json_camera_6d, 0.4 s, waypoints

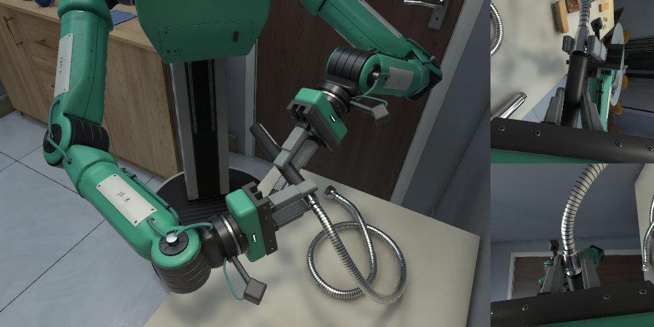R 95 48 577, 88 -41 25, 16 74 65, 23. L 69 4 632, -57 81 -16, -55 -52 -66, 23. Camera 605, 1 -75 -66
{"right": {"position": [0.095, 0.048, 0.577], "rotation": [0.447, 0.533, -0.718, 0.161, 0.742, 0.651], "gripper": 0.023}, "left": {"position": [0.069, 0.004, 0.632], "rotation": [0.612, 0.287, -0.737, -0.550, -0.516, -0.657], "gripper": 0.023}}

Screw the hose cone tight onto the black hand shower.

{"right": {"position": [0.097, 0.045, 0.579], "rotation": [0.452, 0.565, -0.690, -0.449, 0.812, 0.371], "gripper": 0.019}, "left": {"position": [0.068, 0.004, 0.632], "rotation": [0.602, 0.291, -0.744, -0.558, -0.513, -0.652], "gripper": 0.000}}
